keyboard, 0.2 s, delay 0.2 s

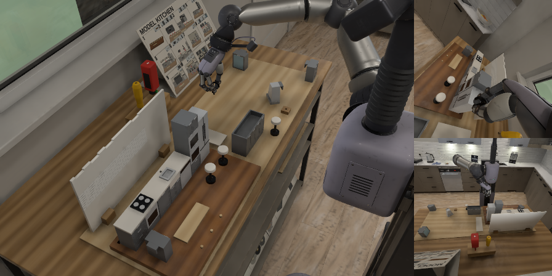R -6 703 944, 9 100 4, -77 9 -63, 2, tips 13 31 104, 20 44 106, 4 49 105, -8 36 47. Base. Camera 993, -3 69 72, 100 4 0

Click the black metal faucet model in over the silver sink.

> x2 B 14 56 0.0
